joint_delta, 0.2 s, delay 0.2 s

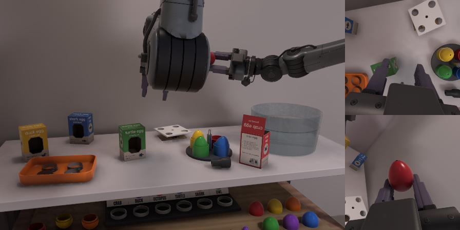R joints 20 25 -53 83 -9 26 -26, 517 45 277, 45 89 9, 48 -33 81, 39. L joints -16 7 -2 121 -11 -83 -3, 409 252 194, 37 5 -93, -28 -95 -16, 52. Torso joints 698. Base. Camera -522 402 371, 95 -21 -25, -21 -98 0

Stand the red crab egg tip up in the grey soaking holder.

R500500500500500500500461 L527526377536530595544500 B500500500
